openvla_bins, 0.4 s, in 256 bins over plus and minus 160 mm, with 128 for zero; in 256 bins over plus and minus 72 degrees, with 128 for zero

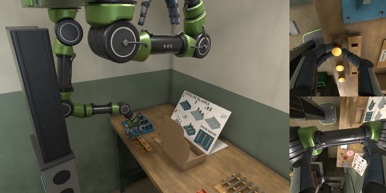R 49 -257 634, 0 92 39, 80 -24 55, 126, tips 0 -75 146, 12 74 147, -12 74 147. L -73 273 1265, -3 92 39, 97 -7 24, 18, tips 0 17 145, 12 -18 147, -12 -17 146. Base. Camera 1642, 0 -92 -39

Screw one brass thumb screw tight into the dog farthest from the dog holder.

128 128 128 128 128 128 255 128 128 128 128 128 128 128 128 128 129 85 113 128 128 128 6 128 128 128 128 129 128 128 128 128 128 128 128
